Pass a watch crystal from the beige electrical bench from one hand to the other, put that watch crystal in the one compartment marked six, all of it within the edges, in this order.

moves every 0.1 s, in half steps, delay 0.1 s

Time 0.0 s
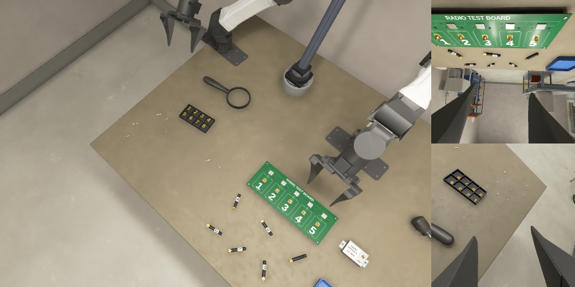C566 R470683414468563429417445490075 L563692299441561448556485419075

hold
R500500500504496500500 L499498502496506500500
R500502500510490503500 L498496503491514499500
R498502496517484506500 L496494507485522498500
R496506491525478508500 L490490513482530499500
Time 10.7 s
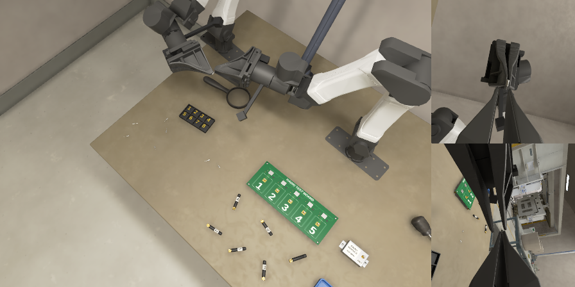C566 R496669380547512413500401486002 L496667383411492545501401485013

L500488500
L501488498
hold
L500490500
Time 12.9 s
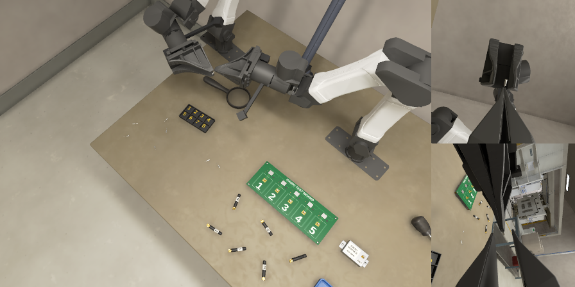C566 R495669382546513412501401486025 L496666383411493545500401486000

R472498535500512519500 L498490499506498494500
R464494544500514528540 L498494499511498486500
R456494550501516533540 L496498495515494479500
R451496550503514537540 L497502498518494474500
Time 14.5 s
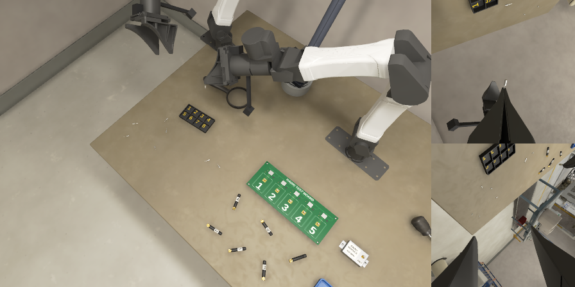C566 R457677404492559420573449455075 L487679379413541526453443433000

R460514501527494533500 L476536486519476472500
R465512500530492532500 L476538486519474472500
R469510500531492530500 L476538486518472474500
R474508501530490528500 L476540486518472474500
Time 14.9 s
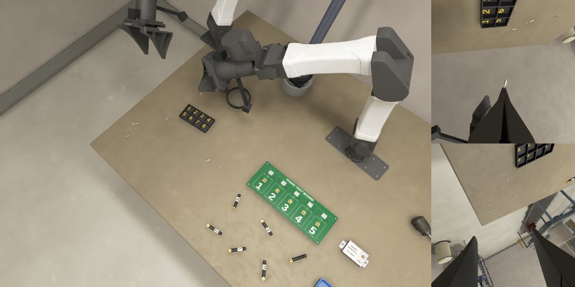C566 R450679404482571432584475451075 L482686377417553518457461419000

R478506501531490526500 L476542486518472474500
R483504501528490524500 L479542485517470475500
R490502501524490519500 L479542488517468475500
R495500501516492512500 L481542489516468474500
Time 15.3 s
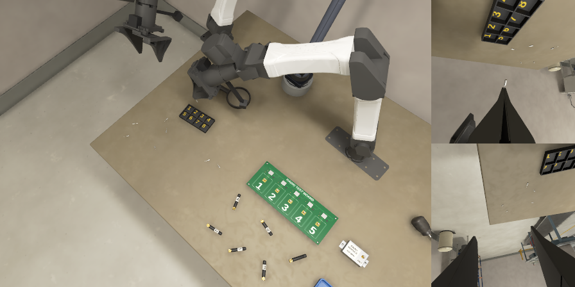C566 R447681405475580445589496454075 L478693375425565510469478408000

L481542489514468476500
L484544488513466478500
L487544487513466478500
L490542489512466479500
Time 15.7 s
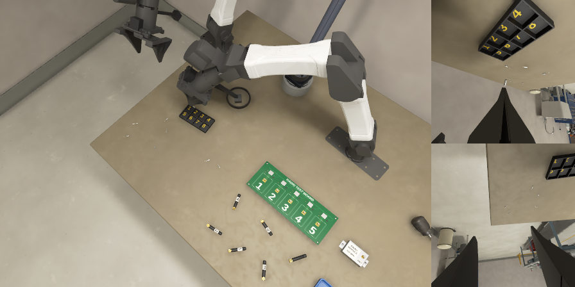C566 R447681404474581447590500456075 L475701373434575502487492401000

L492540490511464478500
L494536494510466480500
L496532495508472484500
L499526495504478489500
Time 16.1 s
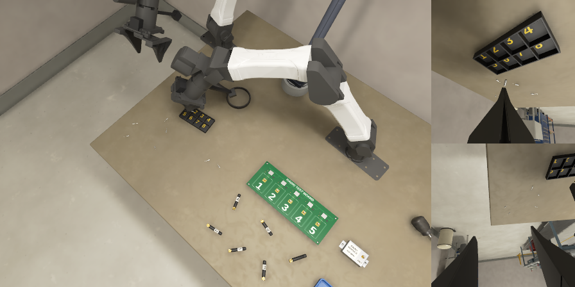C566 R447681404474581447590500456075 L474708373445583495508499400000

L499518495502482492500
L499512497501488494500
hold
hold
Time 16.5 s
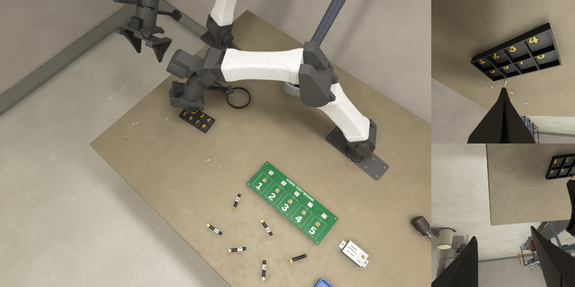C566 R447681404474581447590500456075 L474710373449585492515500401000

hold
L497512493
L496522491
L495530490
L496534491
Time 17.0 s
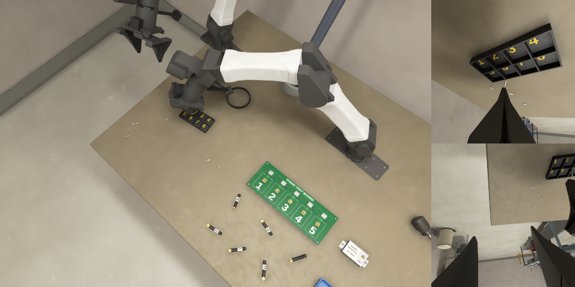C566 R447681404474581447590500456075 L473711372449585492516501401000

L500534493
L501532494
L500526496
L500518496
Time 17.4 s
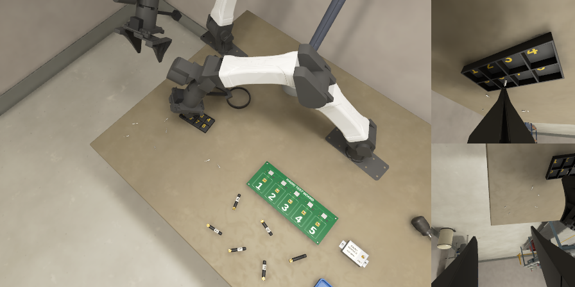C566 R447681404474581447590500456075 L473716372449585492516500401000

hold
hold
L500510496500500500508
L500510496
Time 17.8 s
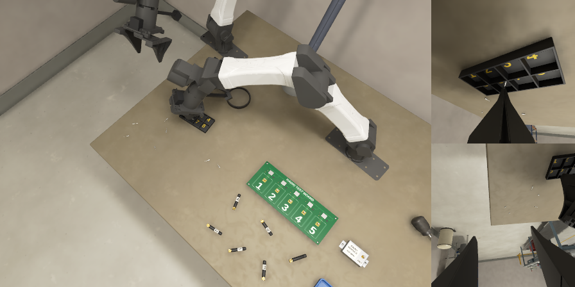C566 R447681404474581447590500456075 L473717372448585492516501401005

hold
hold
L502508497499500497500
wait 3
L502502497
L507476497
L515446498
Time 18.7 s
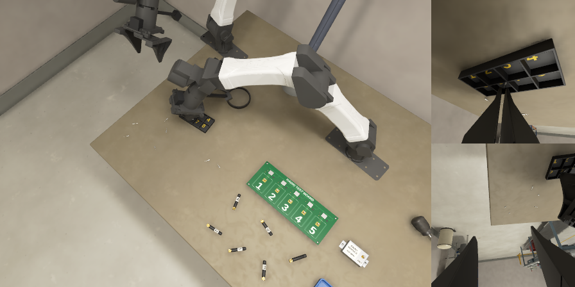C566 R447681404474581447590500456075 L473716372449585492516500401006

L536420491
L558406486
L576404483
L586414482
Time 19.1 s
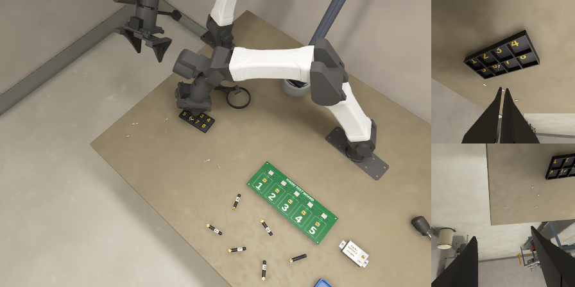C566 R447681404474581447590500456075 L483701369449585492516500401006

L578438484
L560460485499500497540
L537480489499500497540
L521492496498500499540
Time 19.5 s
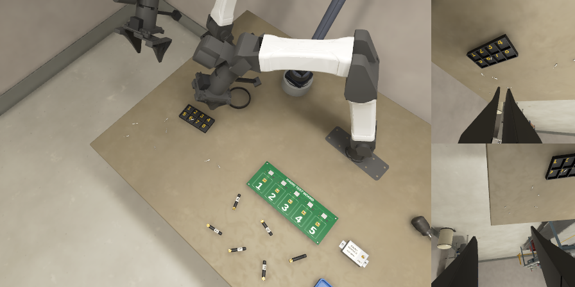C566 R447681404474581447590500456075 L494691366449586492516501401032

L509496501498500499540
L503496499500498500525
hold
hold
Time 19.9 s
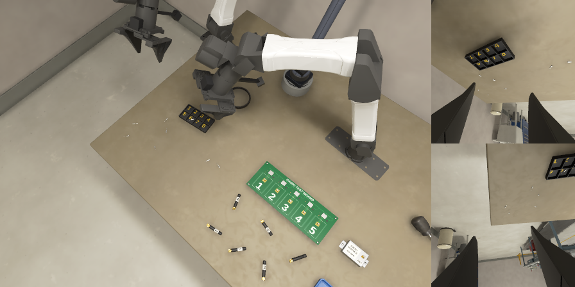C566 R447681404474581447590500456075 L495692366449586492516500401075

hold
L500494500
hold
hold
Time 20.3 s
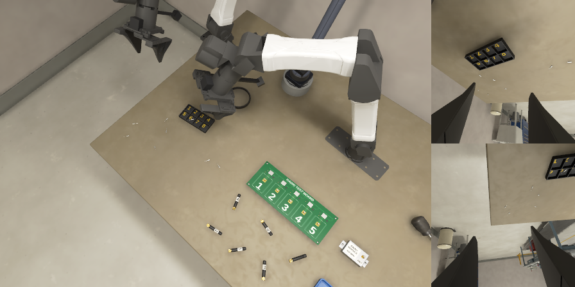C566 R447681404474581447590500456075 L495692366449586492517500401075

hold
hold
hold
hold
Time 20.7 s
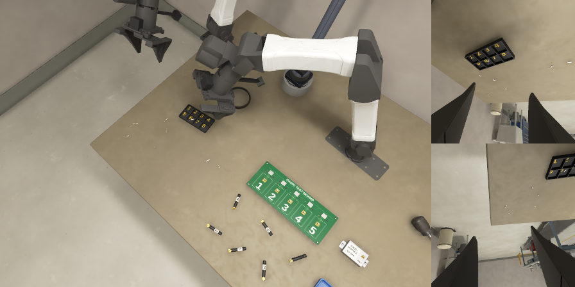C566 R447681404474581447590500456075 L495692366449586492516500401075

done
